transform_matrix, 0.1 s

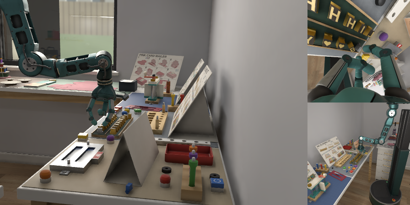R 402 -97 51, -16 -39 -91, -35 -84 42, 32, tips 0 30 107, 19 11 152, -19 11 152. Base. Camera 281 -1251 372, 27 94 -20, 96 -27 4
matrix: 0.923 -0.349 -0.160 0.402 -0.384 -0.835 -0.393 -0.097 0.003 0.424 -0.906 0.051; gripper: 0.032; thumb: 0.000 0.030 0.107; index: 0.019 0.011 0.152; middle: -0.019 0.011 0.152
base: 0.000 0.000 0.000

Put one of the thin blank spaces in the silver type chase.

matrix: 0.924 -0.349 -0.159 0.402 -0.384 -0.836 -0.393 -0.097 0.004 0.424 -0.906 0.048; gripper: 0.031; thumb: 0.000 0.030 0.106
